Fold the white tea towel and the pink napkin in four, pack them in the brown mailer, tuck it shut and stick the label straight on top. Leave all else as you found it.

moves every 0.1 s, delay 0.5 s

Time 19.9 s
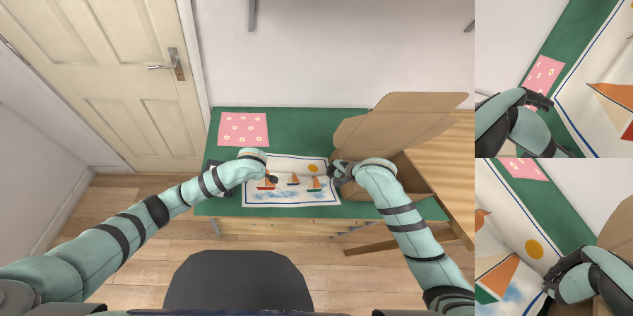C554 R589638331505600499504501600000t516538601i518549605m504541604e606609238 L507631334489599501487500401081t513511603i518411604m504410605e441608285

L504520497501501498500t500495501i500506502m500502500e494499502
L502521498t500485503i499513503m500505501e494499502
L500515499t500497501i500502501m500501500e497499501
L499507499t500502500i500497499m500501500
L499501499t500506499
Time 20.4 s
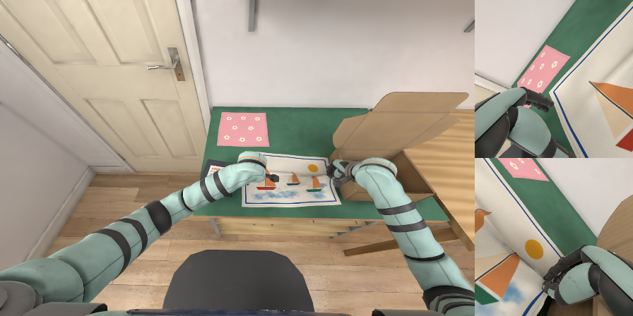C554 R589638331505600499504501600000t516538601i518549605m504541604e606609238 L507634334493600500498500400081t513511603i518411604m504410605e443610283

L499501499t500506499i500496499
Lt500506499i500495499
Lt500501499i500497499m500502500
Lt500493500i500504499m500508500
Lt500489500i500508499m500512500
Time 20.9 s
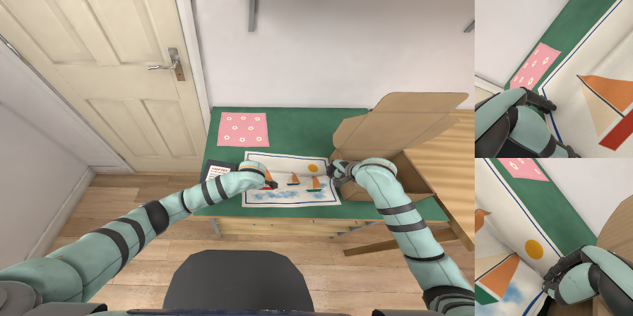C554 R589639331505600499504501600000t516538601i518549605m504541604e606609238 L509643334495600501497501400074t513502605i518418606m504414605e440610283

Lm500512500
L499501499t501490500i500510500m500512500
Lt501489500i500512500m500512500
Lt501488500i500512500m500499500
Lt501488500i501511500
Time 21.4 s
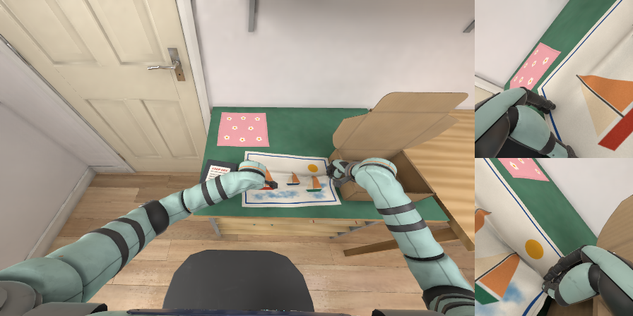C554 R589639331505600499504501600000t516538601i518549605m504541604e606609239 L509643334495600501497501400077t512505605i517417606m503416605e440610284

Lt501498500i501511500
Lt501496500i500503500m500504500
Lt501483498i500511498m500510499
Lt502470495i499518496m500514499
Lt503466492i499522495m500514498
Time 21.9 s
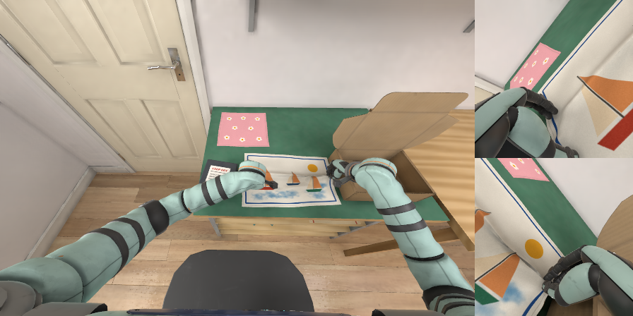C554 R589639331505600499504501600000t516538601i518549605m504541604e606609239 L509643334495600501497501400054t512495605i517430606m503427605e440610284

Lt503469491i500518495m500513498
Lt502480492i500514496m500514498
L499499499i500512496m500512498
Lt501487494i499514495m500509498
Lt501485493i499515494m500506499
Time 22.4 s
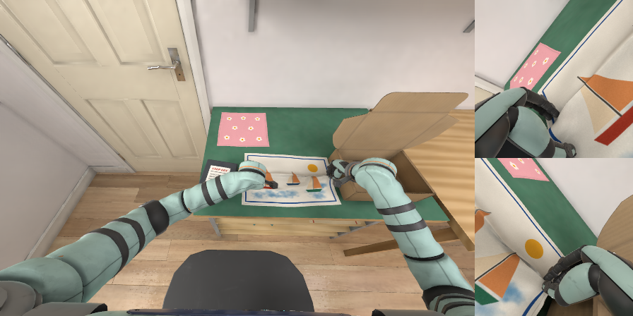C554 R589639331505600499504501600000t516538601i518549605m504541604e606609239 L509643334495600501497501400038t512486604i517441604m503431605e441610284

Lt502484493i500517494m500505500
Lt502483492m500505499
L498499499t503484493
L497497499t503486494i503516494m501503499
L497495499499500500500t503488495i503515495m501503500
